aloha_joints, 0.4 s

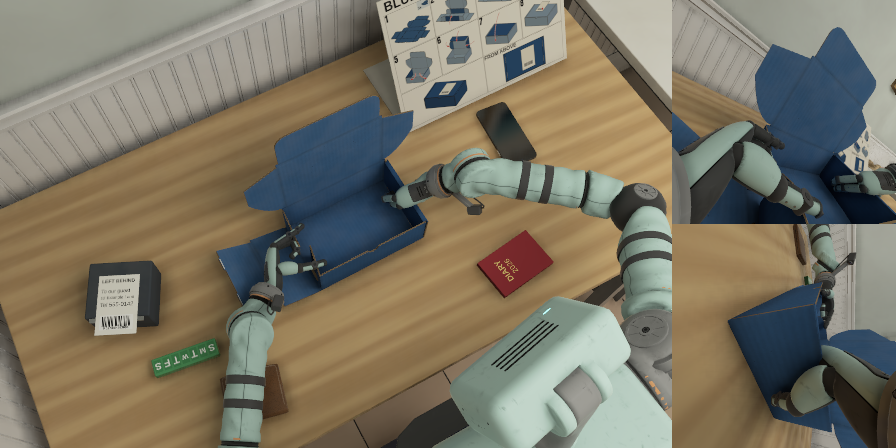R joints 60 52 -55 94 86 -44 -39, 594 -122 25, 53 0 -85, 5 100 3, 4, tips 9 31 104, 15 47 104, 3 49 102. L joints 31 38 -25 94 107 -26 31, 565 95 76, 4 -99 -16, -100 -3 -2, 52, tips 17 6 104, 13 -81 106, 5 -37 61. Torso joints 196. Base. Camera 80 271 1323, 37 -18 -91, -47 -88 -2
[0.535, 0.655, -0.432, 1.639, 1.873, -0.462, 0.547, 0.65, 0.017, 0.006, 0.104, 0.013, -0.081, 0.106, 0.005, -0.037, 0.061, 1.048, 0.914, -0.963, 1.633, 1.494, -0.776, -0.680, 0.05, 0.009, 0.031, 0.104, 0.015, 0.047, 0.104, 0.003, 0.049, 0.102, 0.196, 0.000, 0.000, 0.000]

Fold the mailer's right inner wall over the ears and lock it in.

[0.538, 0.653, -0.432, 1.639, 1.872, -0.461, 0.547, 0.68, 0.010, 0.007, 0.104, 0.013, -0.086, 0.105, 0.005, -0.037, 0.062, 1.022, 0.919, -0.943, 1.647, 1.464, -0.732, -0.698, 0.00, 0.014, 0.044, 0.100, 0.017, 0.044, 0.103, 0.003, 0.054, 0.104, 0.195, 0.000, 0.000, 0.000]
